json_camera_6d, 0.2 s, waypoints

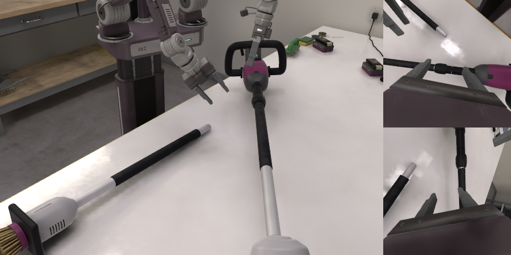R 96 -123 1364, 60 58 55, 78 -59 -23, 64. L 240 -272 1482, -21 89 41, 22 -37 90, 94. Camera 1704, 1 -84 -54
{"right": {"position": [0.096, -0.123, 1.364], "rotation": [-0.193, -0.566, 0.802, 0.777, -0.588, -0.227], "gripper": 0.064}, "left": {"position": [0.240, -0.272, 1.482], "rotation": [-0.952, -0.284, 0.114, 0.218, -0.366, 0.905], "gripper": 0.094}}

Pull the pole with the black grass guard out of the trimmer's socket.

{"right": {"position": [0.154, -0.105, 1.379], "rotation": [-0.022, -0.533, 0.846, 0.699, -0.613, -0.368], "gripper": 0.064}, "left": {"position": [0.246, -0.256, 1.489], "rotation": [-0.969, -0.211, -0.125, -0.044, -0.353, 0.935], "gripper": 0.094}}
